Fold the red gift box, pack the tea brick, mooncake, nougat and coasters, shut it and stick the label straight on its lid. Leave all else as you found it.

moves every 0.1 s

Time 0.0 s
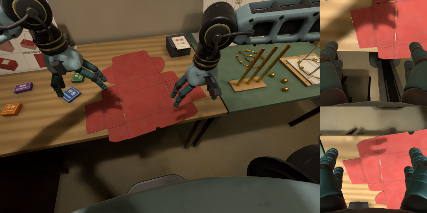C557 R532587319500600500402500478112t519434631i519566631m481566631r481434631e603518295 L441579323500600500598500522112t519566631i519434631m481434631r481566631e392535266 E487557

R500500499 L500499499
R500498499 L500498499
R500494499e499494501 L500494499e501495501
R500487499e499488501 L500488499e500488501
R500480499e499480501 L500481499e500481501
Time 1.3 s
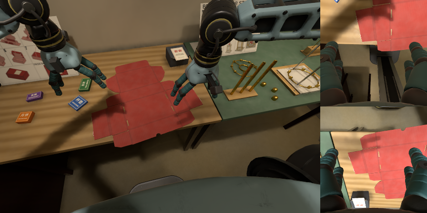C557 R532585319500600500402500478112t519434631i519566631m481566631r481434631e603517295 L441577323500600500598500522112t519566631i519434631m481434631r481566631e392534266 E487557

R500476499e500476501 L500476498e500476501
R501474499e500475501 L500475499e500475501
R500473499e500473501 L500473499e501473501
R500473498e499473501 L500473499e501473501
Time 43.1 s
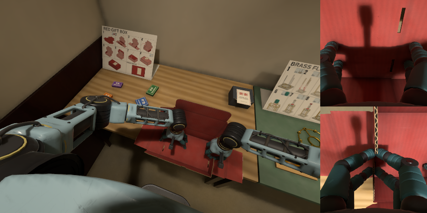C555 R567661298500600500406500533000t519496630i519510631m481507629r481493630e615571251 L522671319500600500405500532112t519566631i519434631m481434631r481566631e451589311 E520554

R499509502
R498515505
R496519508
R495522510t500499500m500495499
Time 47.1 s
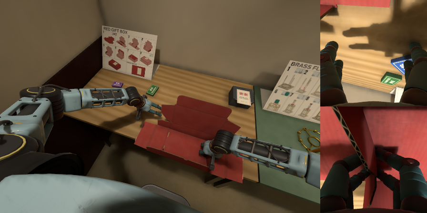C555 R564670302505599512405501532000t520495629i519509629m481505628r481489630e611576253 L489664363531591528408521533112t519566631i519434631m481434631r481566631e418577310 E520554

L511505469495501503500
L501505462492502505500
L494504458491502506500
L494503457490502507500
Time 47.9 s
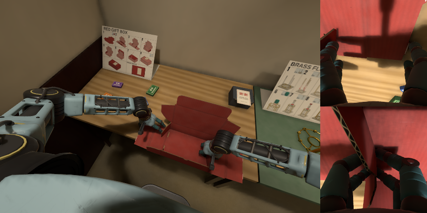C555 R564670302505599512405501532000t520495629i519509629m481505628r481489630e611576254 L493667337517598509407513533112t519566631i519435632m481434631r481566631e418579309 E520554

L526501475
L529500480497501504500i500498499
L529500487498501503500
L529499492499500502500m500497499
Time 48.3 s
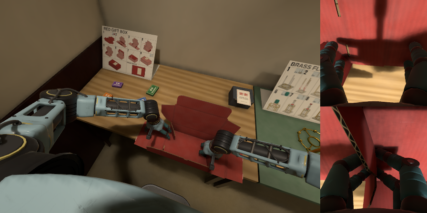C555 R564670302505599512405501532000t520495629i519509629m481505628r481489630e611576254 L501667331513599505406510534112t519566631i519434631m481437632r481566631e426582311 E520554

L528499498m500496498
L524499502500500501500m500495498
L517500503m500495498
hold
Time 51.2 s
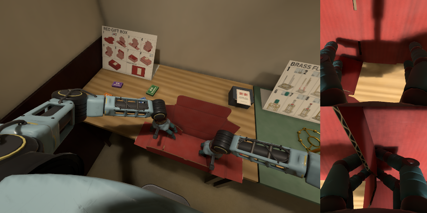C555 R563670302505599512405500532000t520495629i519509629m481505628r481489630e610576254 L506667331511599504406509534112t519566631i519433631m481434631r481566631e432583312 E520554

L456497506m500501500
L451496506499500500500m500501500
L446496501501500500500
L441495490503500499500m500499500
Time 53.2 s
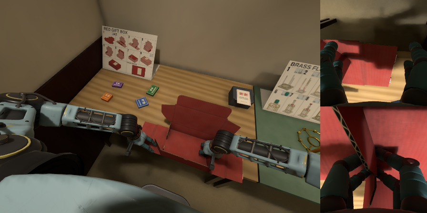C555 R564670303505599512405501532000t520495629i519509629m481505628r481489630e611576254 L480666313511599505406509534112t519566631i519433631m481434632r481566631e408576303 E520554

L536503513495500502500m500500499
L536502505495500502500
L535501498496500501500
L533500493m500495498
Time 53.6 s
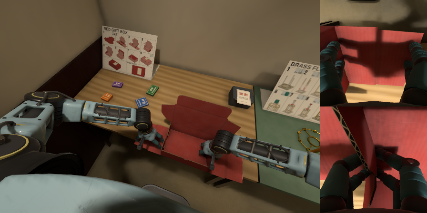C555 R564670302505599512405501532000t520495629i519509629m481504628r481489630e611576254 L491667317509600498406509534112t519566631i519437632m481438632r481566631e419581308 E520554

L530500490499500500500m500495498
L521500491i500489497m500498500
L510500494i500491497
Li500492497
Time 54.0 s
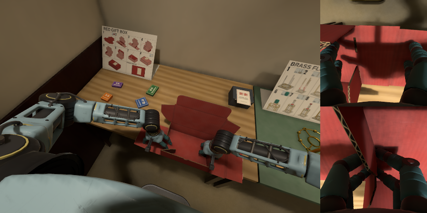C555 R563670302505599512405500532000t520495629i519509629m481504628r481489630e610576254 L500667314508600497406509534112t519566631i519435632m481433631r481566631e424584309 E520554

hold
Lm500501500
hold
L501500498
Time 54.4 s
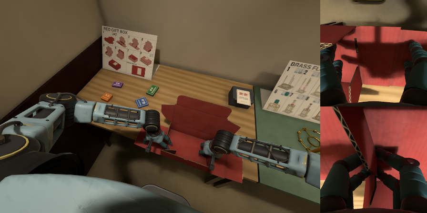C555 R564670302505599512405500532000t520495629i519509629m481504628r481489630e611576254 L500667314508600497406509534112t519566631i519432630m481434631r481566631e425584309 E520554

L506500493i500499499
L509500489
L507500490i500500499
L501500497
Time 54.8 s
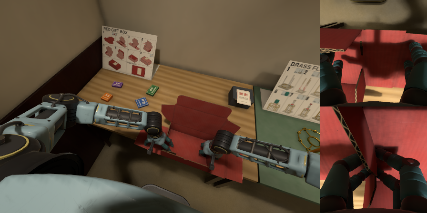C555 R564670302505599512405500532000t520495629i519509629m481504628r481489630e611576254 L502667312509600497406509534112t519566631i519432630m481434631r481566631e426585309 E520554

L491500507502500499500
L480499516504500499500i500500501
L469498521504500499500i500501501
L461497521504500499500i500502501
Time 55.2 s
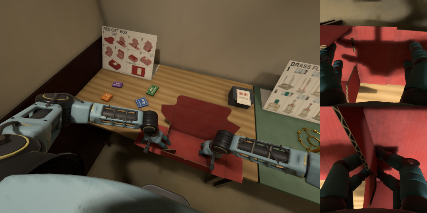C555 R564670302505599512405500532000t520495629i519509629m481504628r481489630e611576254 L497667315510600500406509534112t519566631i519432630m481434631r481566631e421583308 E520554

L453495517506499499500i500502501
L448494512509499498500
L444493505515499497500
L445493497520499497500
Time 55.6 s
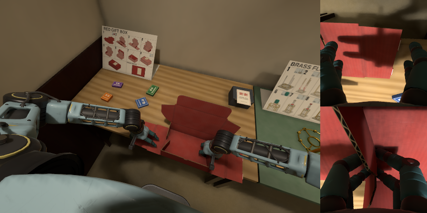C555 R564670302505599512405500532000t520495629i519509629m481504628r481489630e611576254 L480665320512599510406508534112t519566631i519434631m481434631r481566631e407575303 E520554

L452496484523499496500
L461500473524499496500
L468504464524499496500
L473507462524499495500
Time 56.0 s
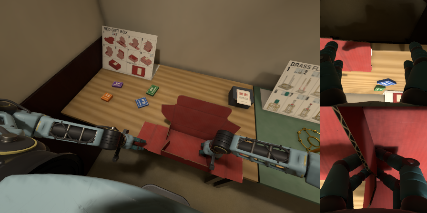C555 R564670303505599512405501532000t520495629i519509629m481504628r481489630e611576254 L465665314515592536406502534112t519566631i519434631m481434631r481566631e395570292 E520554

L477512467524500494500
L483518475524500493500e500518487
L488525485524500492500
L492530493524500491500
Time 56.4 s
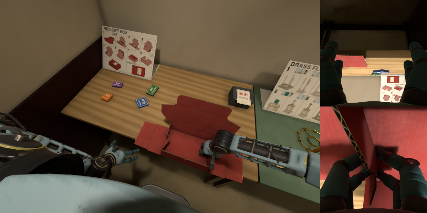C554 R564670303505599512405501532000t520495629i519509629m481504628r481489630e611576254 L459669306520580557406500533112t519566631i519434631m481434631r481566631e394574286 E520554

L494534499524501491500
L497533504522501492500
L503525515517501494500
L508515526511500496500
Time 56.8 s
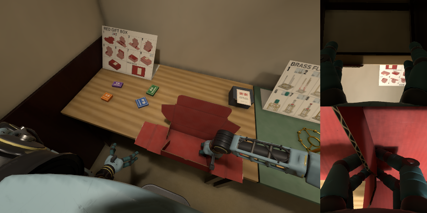C554 R564670303505599512405501532000t520495629i519509629m481504628r481489630e611576254 L457679306527559576406500534112t519566631i519434631m481434631r481566631e400587283 E520554

L511507534
L511502534
L508499524
L504499512500500500500
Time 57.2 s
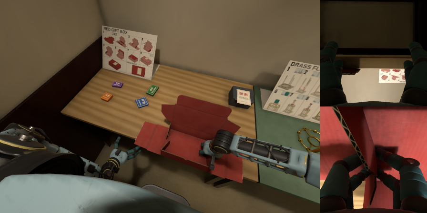C555 R564670303505599512405501532000t520495629i519509629m481504628r481489630e611576254 L460682316529553580406500534112t519566631i519434631m481434631r481566631e403589285 E520554

hold
hold
hold
L501484501t500492500i500509500m500509500r500492500
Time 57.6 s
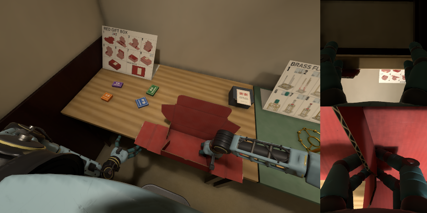C554 R564670303505599512405501532000t520495629i519509629m481504628r481489630e611576254 L461681318529553580406500534112t519566631i519434631m481434631r481565631e403589285 E520554

L502469502500501500500t500488500i500512500m500512500r500488500
L507459502499501499500i500511500m500512500e484473507
L513458503496501497500t500490499i500511499m500511499r500490499
L521460504491500494500t500489500i500511500m500512500r500490500
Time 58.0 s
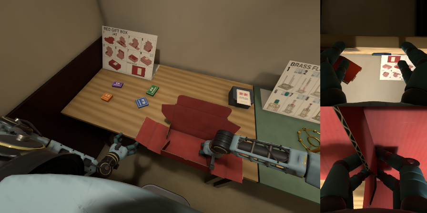C555 R564670303505599512405501532000t520495629i519509629m481504628r481489630e611576254 L463669319530555578406503534088t519552631i519448631m481448631r481552631e399582287 E520554

L527462505486501492500t500489496i500511497m500512495r500489497
L533465504482502491500t500488489i500512490m500513488r500488491
L537468503480503490500t500486485i500514486m500512487r500487486
L535475501481503491500t500495491i500506491m500505491r500494491
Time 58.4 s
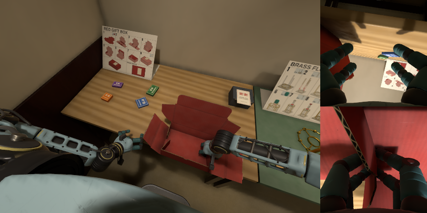C554 R564670303505599512405500532000t520495629i519509629m481504628r481489630e611576254 L474658320537566565408519534056t519535620i519463622m481463621r481538622e395573289 E520554

L530482499484503492500t500495493i500505492m500506493r500495492
L525486498486503493500t500501500i500500499m500500499r500500499
L522489498487503494500t500496499i500505499m500505499r500495499
L522491498487503495500t500493498i500510498m500509498r500490498
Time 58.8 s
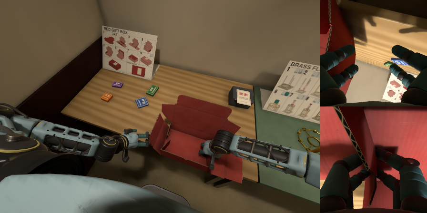C555 R564670303505599512405500532000t520495629i519509629m481504628r481489630e611576254 L482653319545573552411531533051t519533617i519466619m481467618r481535619e395570291 E520554

L522492498487504495500t500491496i500513496m500512496r500486496
L523494497488504495500t500493497r500489496
L523495497487504495500t500504500i500496498m500495499r500504498
L528496497485505493500i500491500m500492501
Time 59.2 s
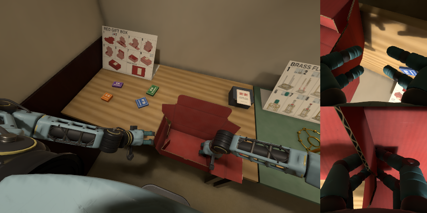C555 R564670303505599512405500532000t520495629i519510629m481504628r481489630e611576254 L490651317551577539414541531038t519528615i519474615m481474615r481526616e396570293 E520554

L532497498482507492500i500489500r500508500
L530496501482508495500i500491500
L525496504483509499500
L527498503484509503500e525494531
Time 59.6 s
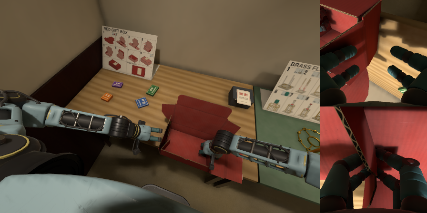C555 R564670303505599512405500532000t520495629i519510629m481504628r481489630e611576254 L498650317558579521419551530048t519532615i519468615m481468616r481532615e400569299 E520554

L532503501485509505500
L535509499487508509500
L533514499489508513500
L528517499492506518500i500493501
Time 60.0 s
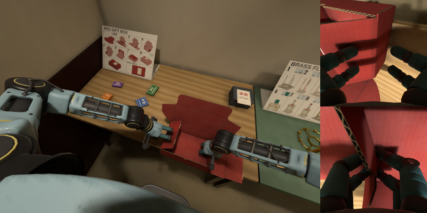C555 R564670303505599512405501533000t520495629i519509629m481504628r481489630e611576254 L510653317550587501417547531045t519532615i519470614m481468616r481532615e413570310 E520554

L522518500495505521500i500492502
L517518502497504524500i500491502
L513518503499503525500i500491502
L509519503501502526500i500491502
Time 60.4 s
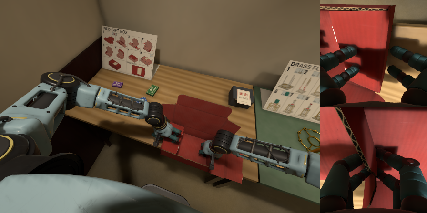C555 R564670303505599512405500533000t520495629i519510629m481504628r481489630e611576254 L514659317526596495409526534047t519532615i519468615m481468616r481532615e430572318 E520554

L507518503502501525500i500492502
L505513502502500518500
hold
hold
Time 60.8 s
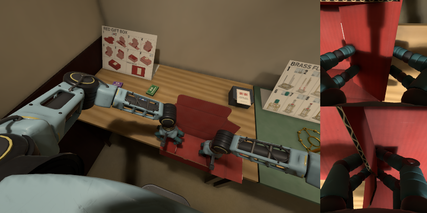C555 R563670303504599512405500533000t520495629i519510629m481504628r481489630e611576254 L515663318507600497407508535050t519532615i519465617m481468615r481532615e443574320 E520554

Li500499499
Li500502498
hold
L499504501501500502500t500495496i500506495r500495496
L499510502502500506500i500506495e514501500
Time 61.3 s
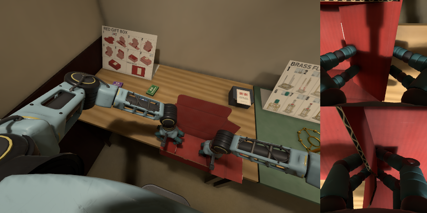C555 R564670303504599512405500533000t520495629i519510629m481504628r481489630e611576254 L515663318507600497406507535047t519531615i519468615m481468615r481531615e444574320 E520554

L498514502503500507500t500497498
L497515503502500506500i500502500m500504499r500498500
L497515502t500498500i500504500m500508497r500496500
L496513502501500502500m500506498
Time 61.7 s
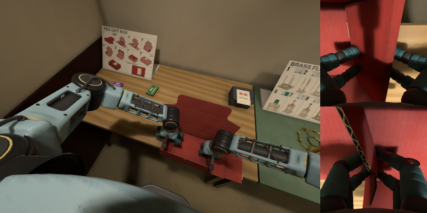C555 R563670303504599512405500533000t520495629i519510629m481504628r481489630e611576254 L515667319500600500406500535040t519528613i519472612m481469615r481528612e448575320 E520554

L496511501501500502500t500497498i500504498m500506497r500495498
L496509501501500503500
L496508501501500503500t500498499m500503498
L496507501t500498499i500502499m500503498r500498498
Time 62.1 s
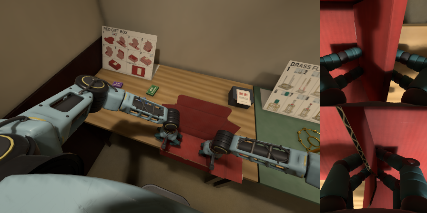C555 R563670303504599512405500533000t520495629i519510629m481504628r481489630e611576254 L513670319498600501406498535033t519525611i519476611m481476612r481523611e449576319 E520554

Lt500497498i500503498m500503497r500497497
Lt500497497i500504497m500503497r500497497
Lt500495497i500505497m500505497r500495497
hold
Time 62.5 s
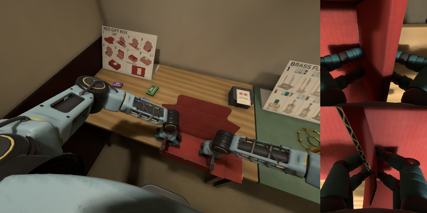C555 R563670302504599512405500533000t520495629i519510629m481504628r481489630e611576254 L513672320496600501406496535027t519522609i519478609m481478609r481521608e450577319 E520554

R500500500500500500500 Lt500497499i500505498m500504497r500496498
Lt500497499i500505498m500505497r500496498
Rm500498500 Lt500497499i500505498m500505498r500495498
Rt501506498i500494498m500497499r500506498 Lt500496499i500505498m500505499r500494498
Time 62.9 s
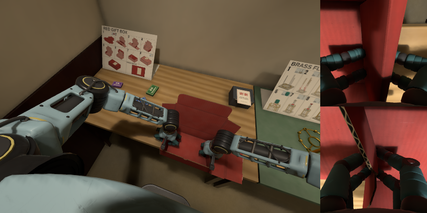C555 R563670302504599512405500533000t521496630i519511630m481505628r481489630e611576253 L512672319496600501406496535020t519518607i519482607m481482607r481518607e449577318 E520554

Rm500495499 Lt500496499i500505498m500505499r500494498
R499502500t502507498m500493497 Lt500495498i500505497m500505498r500493497
R499507500501500500500i500494498m500491496 Li500506498m500505498r500493497
R499511499502500500500m500489494 Lt500495498i500506498m500505498r500492496
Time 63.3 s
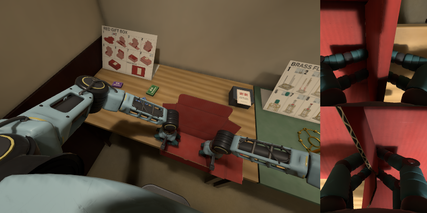C555 R563670302504599512405500532000t521496630i519512630m481505629r481489630e611576253 L512672319496600501406496535013t519515607i519486606m481486607r481515607e449577318 E520554

R499512499 Lt500495498i500506498m500505498r500492496
R499512499501500500500m500498498 Lt500494498i500505498m500505498r500491496
Ri500495499m500497498r500506498 Lt500494498i500505498m500505498r500491495
Rm500496498 Lt500493497i500505497m500505498r500490494
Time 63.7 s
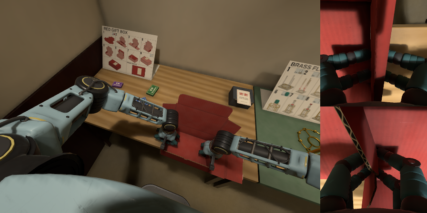C555 R564670302505599513405500532000t521496630i519512630m481505629r481489630e611576253 L512672320496600501406496535006t519513607i519490606m481490606r481512607e449577318 E520554

Rm500494497 Li500506498m500505499r500490494
Rm500492496 Lt500493497r500490494
Rm500490496 Lt500494496
L505498497501501501500m500504498r500490493
L504499497
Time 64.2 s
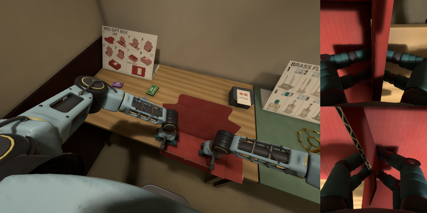C555 R564670302505599513405500532000t521496630i519512630m481504628r481488630e611576253 L512672320496600501406496535004t519512607i519491606m481491607r481511607e449577319 E520554

L503500498
L503501498
L502501498500500501500
L501502499
L500502499
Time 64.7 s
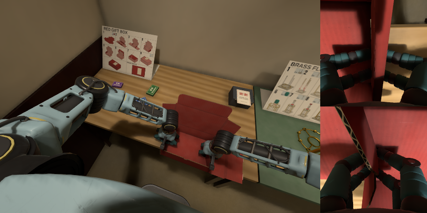C555 R564670302504599513405500532000t521496630i519512630m481504629r481488630e611576253 L512672320496600502407495535004t519512607i519491606m481491607r481511607e449577319 E520554

hold
L500502499
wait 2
R499505499t501504499i500497500m500499500r500504499 L500505499t500495497i500503499m500502500r500492494
R499500499 L499508499t500496498i500501500m500500501r500493496
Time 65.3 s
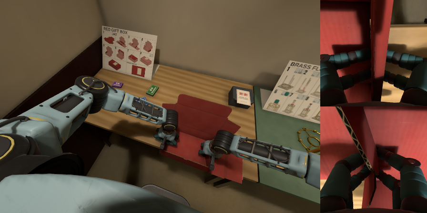C555 R563670303504599513405500532000t521496630i519512630m481504629r481488630e611576253 L511672320495600502406495535004t519511607i519491606m481491606r481511607e449577319 E520554

R499499499 L499512499t500497498i500500501m500499502r500494496
Ri500496499m500498499 L499515499m500499502r500495497
R500500500i500495498 L500517499t500499501i500502499m500502498r500498500
Ri500496498 L500516499
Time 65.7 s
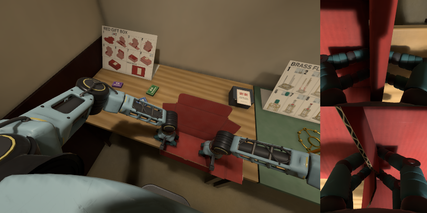C555 R563670302504599514405500532001t522496631i519513631m481505629r481488631e611576253 L511675320496600502406495535005t519510605i519489607m481489608r481510605e449578318 E520554

L500514498r500499502
L499513498i500502500m500501500r500498501
L499513499t500499500
L499510499i500501501
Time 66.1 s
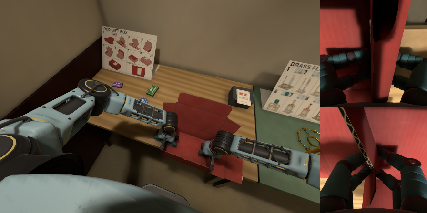C555 R563670302505599514405500532001t522497631i519514631m481505629r481488631e611576253 L511676321496600502407495535005t519511607i519490606m481489606r481511606e450579318 E520554

L499503499499500499500
L499496499499500497500
L499494499499500496500
L499496499499500497500
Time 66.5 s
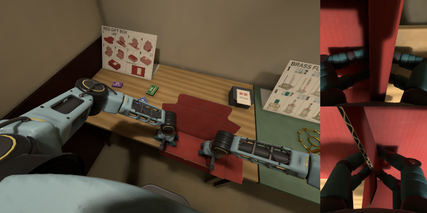C555 R563670302504599513405500532001t522497631i519514631m481505629r481488631e611576252 L511675320498600501406498535006t519512608i519489607m481489607r481511607e448579317 E520554

L499503498499500498500i500502499
L499510498
L499510499
Lt500499500r500498499
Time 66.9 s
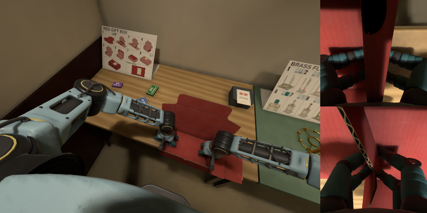C555 R563670302504599514405500532001t522497631i519514631m481505629r481488631e611576252 L511676320500600500406500535005t519511607i519489607m481489607r481511607e447579317 E520554

L499507499
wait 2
R499502500t500502499i500498499m500499499r500502499 Lt500497499i500504498m500504498r500495498
R499505500t500501500i500501500m500499500r500499500 Lt500495496i500508494m500508494r500491494
Rt500498500i500502500m500502500r500498500 Lt500494496
R500502500t500495500i500505500m500504500r500496500
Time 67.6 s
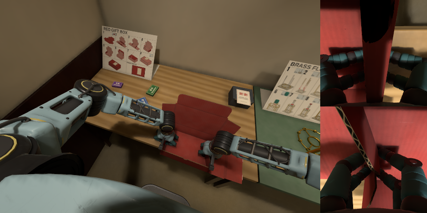C555 R563670302504599514405500532002t522497630i519514630m481506630r481487631e611576253 L511676320500600500406500535004t519510607i519490606m481490606r481510606e447579318 E520554

R501488498500501500500t499484500i500511500m500512500r500489500 Lt500495497i500508495
R503471497500502500500t498473500i500527500m500524501r500477500
R504457496t498464500i500534500m500534502r500468500
R506453492501502499500t498463501i500538500m500540501r500462500
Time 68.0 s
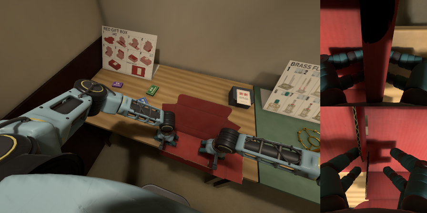C555 R564663301504599514406499534046t520472631i519535631m481525631r481469631e614573251 L511676320500600500406500535004t519510607i519490606m481490606r481510606e447579317 E520554

R516460482504502498500t499463500i500531500m500537501r500465500e522477477
R527471470507502497500t499476500m500526500e527479461
R538485459511501496500m500517499e529481445
R543495451513501495500t499494500m500509499
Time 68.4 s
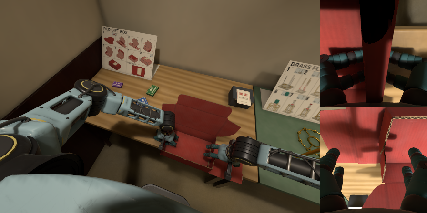C555 R574652291508597523406500535112t519436631i519565631m481563632r481435631e622566240 L511676320500600500406500535004t519510607i519490606m481490606r481510606e447579317 E520554

R544503447514501494500t500497500
R541508445514501494500i500501500
R536516444514500494500
R531522443514500494500
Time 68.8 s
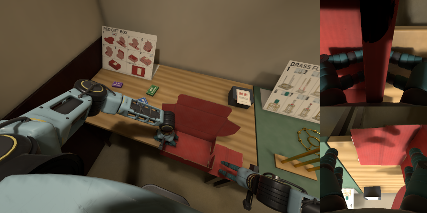C555 R587655274515591539407499536112t519434631i519566631m481566631r481434631e627562215 L511676320500600500406500535004t519510607i519490606m481490606r481510606e447579318 E520554

R527527443514500494500
R524530444514500494500
R520534452516500493500
R516536462518499492500
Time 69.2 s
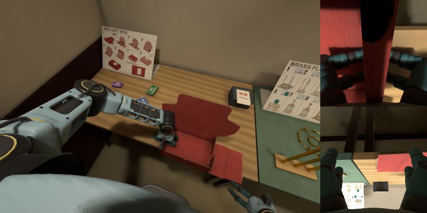C554 R596666257522582553407500537112t519434631i519566631m481566631r481434631e626561203 L511676321500600500406500535004t519510607i519490606m481490606r481510606e447579318 E520554

R510537476521499492500
R507537487522499492500
R505536497523499492500
R505534503522500492500
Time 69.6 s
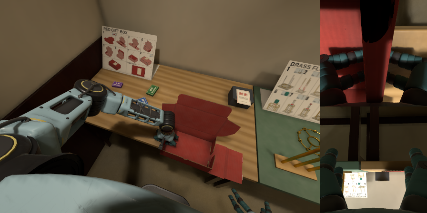C555 R599677252527566570407501536112t519434631i519566631m481566631r481434631e623575208 L511676320500600500406500535004t519510607i519490606m481490606r481510606e447579318 E520554

R507524515517500494500
R510513526511500496500
R513504534
R514499535
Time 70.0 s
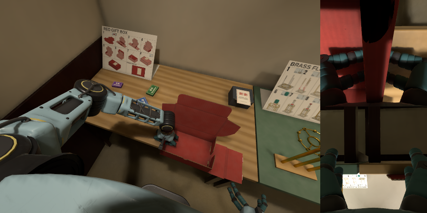C555 R603683261530552580407500536112t519434631i519566631m481566631r481434631e618585213 L511676320500600500406500535004t519510607i519490606m481490606r481510606e447579318 E520554

R510498525
hold
hold
hold
